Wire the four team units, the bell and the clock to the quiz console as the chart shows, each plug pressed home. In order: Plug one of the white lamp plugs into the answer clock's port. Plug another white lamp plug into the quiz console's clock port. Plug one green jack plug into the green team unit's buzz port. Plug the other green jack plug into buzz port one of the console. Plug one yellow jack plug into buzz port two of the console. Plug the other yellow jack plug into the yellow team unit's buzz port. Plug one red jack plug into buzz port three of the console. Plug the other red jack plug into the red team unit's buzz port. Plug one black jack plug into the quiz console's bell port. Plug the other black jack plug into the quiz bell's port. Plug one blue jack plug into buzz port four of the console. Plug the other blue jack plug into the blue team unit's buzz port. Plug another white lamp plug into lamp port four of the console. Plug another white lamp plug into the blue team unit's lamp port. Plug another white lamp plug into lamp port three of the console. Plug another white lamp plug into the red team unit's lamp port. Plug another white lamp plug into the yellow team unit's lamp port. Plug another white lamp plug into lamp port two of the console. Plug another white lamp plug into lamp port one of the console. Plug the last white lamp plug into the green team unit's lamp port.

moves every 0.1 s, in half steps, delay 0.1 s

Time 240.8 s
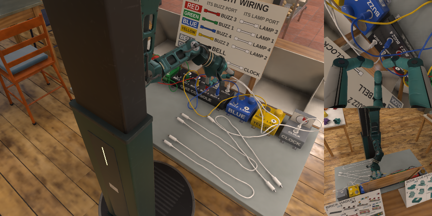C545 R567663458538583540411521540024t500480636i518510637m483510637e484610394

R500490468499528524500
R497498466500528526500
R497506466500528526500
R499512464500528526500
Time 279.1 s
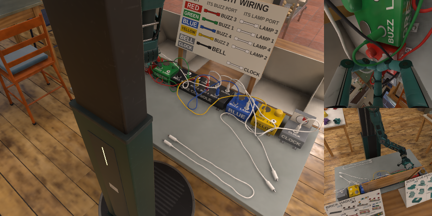C545 R488678518518568571409538486000t500490638i504503635m491505638e487610424

R500492500t500492500i510506501m495503498
R496482486t500489500i513507502m492505499
R494472469t500489501m491505501
R490462455t500492500
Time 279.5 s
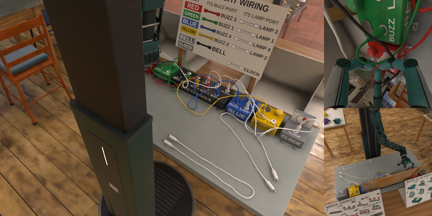C545 R488675516518568571409538486016t500482637i513508635m486508636e488611423

R491458451502502500500t500498499m498501500
R507468451513510504500t500501499
R528482454521520507500
R540488456527526508500t500502500
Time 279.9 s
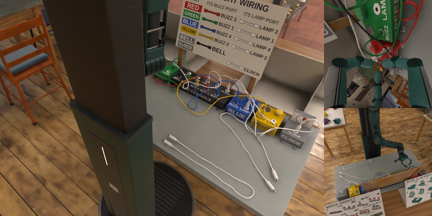C545 R488668506520565574407537493024t500479636i517510637m483510636e493612412

R543484458529526508500
R545484457531524508500
R545482457531522508500
R545480459531522508500
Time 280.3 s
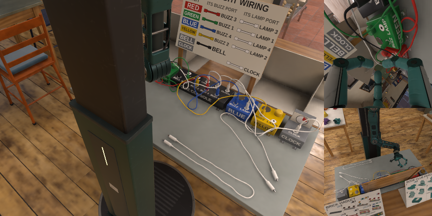C545 R497664497530550581406530517023t500480636i517510637m483510636e497612406

R545480461531522508500
R545482461531522506500
R545482461531522506500
R545482461531522506500
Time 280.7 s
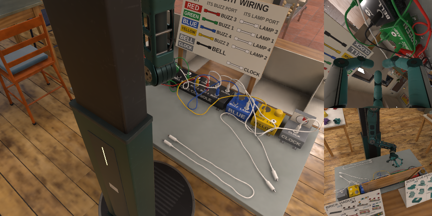C545 R508659488543530585410517539023t500480636i517510637m483510636e501612400

R543484464531524506500
R543486464531524506500
R543486464531522508500
R545488461531522508500
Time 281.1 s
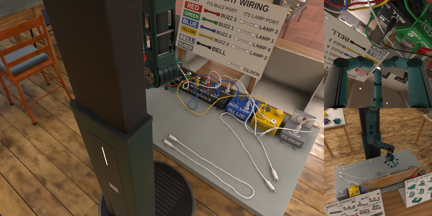C545 R517656481554516583416504554023t500480636i517510637m483510636e502612398

R543490462531522506500
R543492462531524506500
R543494462531524506500
R541494462531524506500
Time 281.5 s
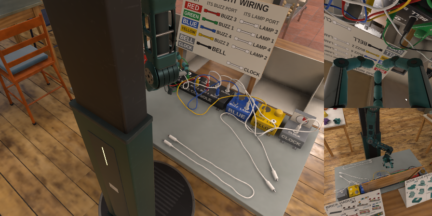C545 R527653472568499574427484567023t500480636i517510637m483510636e502611396

R539496460531524506500
R537494459531524506500
R537496459529524504500
R536496457529524504500
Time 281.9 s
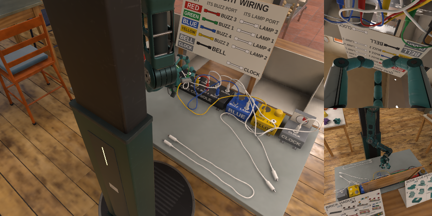C545 R535652464578488561438468572023t500480636i517510637m483510636e502611396

R534496457531524504500
R532496457531524504500
R530496457531524504500
R530496455533524502500
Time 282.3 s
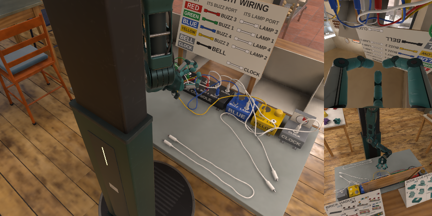C545 R542651455587478543452451573023t500480636i517510637m483510636e500611396

R528498456533522502500
R528498456533522502500
R526496456531522502500
R524496456531524502500
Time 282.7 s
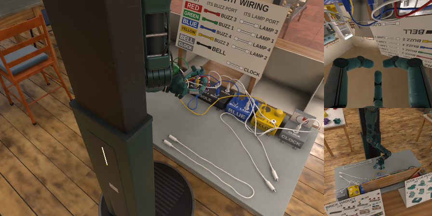C545 R549650445593471523464434566023t500480636i517510637m483510636e499611395

R522498457532522500500
R522498457532522500500
R523498459532522500500
R521498459532522500500
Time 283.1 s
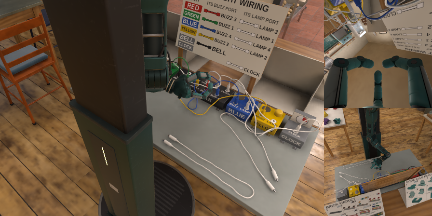C545 R554649435595469501474420554023t500480636i517510637m483510636e497611394

R521500459532522500500
R519502461532522500500
R519502463532522500500
R519502465532522498500
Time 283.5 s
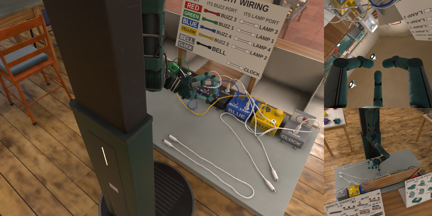C545 R558650426593471478480409537023t500480636i517510637m483510636e495611393

R521504465532522498500
R522504467532522498500
R520506467530522498500
R520508467532522498500
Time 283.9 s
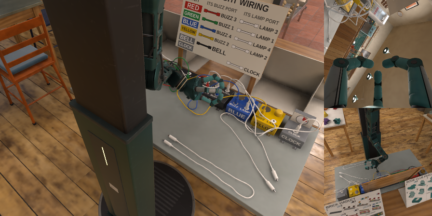C545 R562650418587477457483403518023t500480636i517510637m483510636e492611393

R522510469532522498500
R524510470532522498500
R526512470530522496500
R526514470532522496500
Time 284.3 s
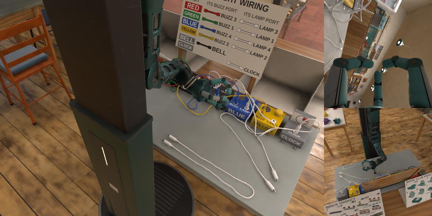C545 R567653411578487439482402499023t500480636i517510637m483510636e489611395

R526516472532524496500
R528518472532524498500
R530520472530522496500
R530520472530522496500
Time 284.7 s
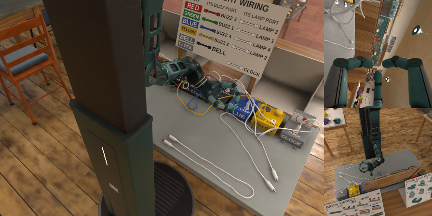C545 R572657404567500425478405480023t500480636i517510637m483510636e489612400

R530522472530524496500
R532522471530524496500
R532524469531522494500
R534526469531522494500
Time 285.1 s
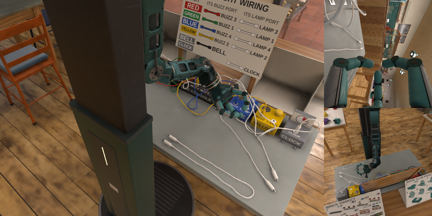C545 R579663397551517416468413463023t500480636i517510637m483510636e493612405

R534526469529524494500
R534526469529524494500
R534526469529524494500
R532526467531524494500
